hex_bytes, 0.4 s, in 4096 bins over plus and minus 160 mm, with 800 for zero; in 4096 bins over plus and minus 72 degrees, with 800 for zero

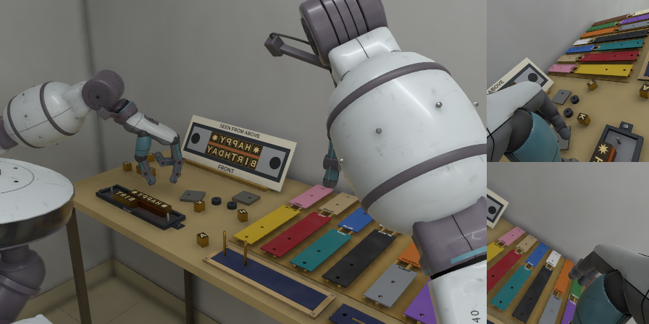R 176 275 670, 0 100 0, 64 0 77, 119, tips 21 -14 152, 30 130 154, 6 130 155. L -198 477 1058, 5 99 -10, -98 3 -22, 17, tips 21 -32 153, 23 -85 155, 9 -54 92. Base. Camera 562, 0 38 92, 100 -1 0

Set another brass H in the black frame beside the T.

80080080080080080000080080080080080080080080080098F3E385C7BC7DAB5DDA1800800800800800800800800800800800800
